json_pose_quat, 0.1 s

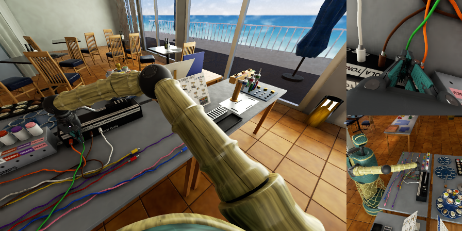R 717 386 886, 5 2 -100, -41 91 0, 0. Base. Camera 134 -19 1427, 76 -18 -62, -22 -97 0
{"arm": {"position": [0.717, 0.386, 0.886], "rotation": [0.028, -0.211, 0.977, 0.006], "gripper": 0.000}, "base": [0.000, 0.000, 0.000]}

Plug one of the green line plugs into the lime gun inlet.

{"arm": {"position": [0.716, 0.385, 0.886], "rotation": [0.012, -0.211, 0.977, 0.003], "gripper": 0.028}}
